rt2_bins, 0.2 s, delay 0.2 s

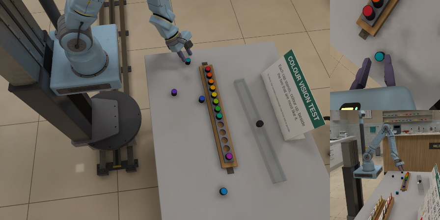R 469 -60 39, 43 -39 -81, -69 -73 -1, 33. Base. Camera 320 -659 837, 4 42 -91, 99 -13 -2

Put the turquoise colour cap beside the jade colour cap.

0 129 127 126 128 128 128 139 128 128 128
